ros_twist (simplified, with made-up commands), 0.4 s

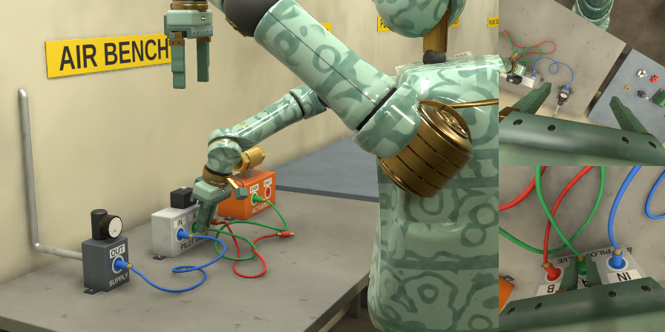R 589 -344 917, 31 -9 -95, 22 97 -2, 14. L 477 -2 1305, 1 0 -100, 0 100 0, 110. Base. Camera 7 1237 1434, 28 -94 -22, -96 -28 -1

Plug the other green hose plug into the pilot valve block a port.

right_twist: {linear: {x: -0.013, y: 0.003, z: -0.001}, angular: {x: 0.00, y: 0.00, z: 0.00}}
right_gripper: {position: 0.000}
left_twist: {linear: {x: 0.000, y: 0.000, z: 0.000}, angular: {x: 0.00, y: 0.00, z: 0.00}}
left_gripper: {position: 0.110}
cmd_vel: {linear: {x: 0.000, y: 0.000}, angular: {z: 0.002}}
